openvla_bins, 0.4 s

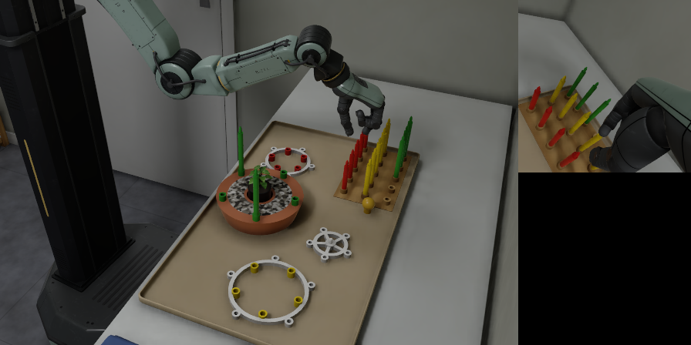R 240 -106 1348, 1 79 62, 100 -4 4, 9, tips 20 36 149, 21 76 150, 7 52 90, -14 48 79. Base. Camera 907, 0 -80 -60

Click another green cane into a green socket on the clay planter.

199 118 129 125 151 149 19 128 128 128 128 128 128 128 128 128 128 128 128 128 128 128
